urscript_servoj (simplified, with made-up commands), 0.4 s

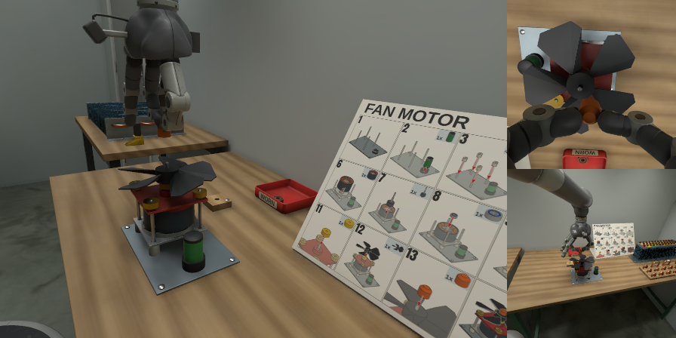R joints 41 21 -6 90 -21 82 -153, 451 -395 1007, 0 2 -100, 14 99 2, 14, tips 0 -21 158, 30 99 175, 0 16 160, -30 104 172. Torso joints 657. Camera 223 -852 1111, 66 67 -33, 73 -69 5
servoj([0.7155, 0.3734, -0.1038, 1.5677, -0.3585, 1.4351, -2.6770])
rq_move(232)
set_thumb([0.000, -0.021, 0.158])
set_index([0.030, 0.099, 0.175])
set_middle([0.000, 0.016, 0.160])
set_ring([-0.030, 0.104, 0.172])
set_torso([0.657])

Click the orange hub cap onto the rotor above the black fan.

servoj([0.7308, 0.3945, -0.1085, 1.5673, -0.3486, 1.4064, -2.6848])
rq_move(255)
set_thumb([0.000, -0.011, 0.153])
set_middle([0.000, 0.001, 0.152])
set_ring([-0.030, 0.098, 0.175])
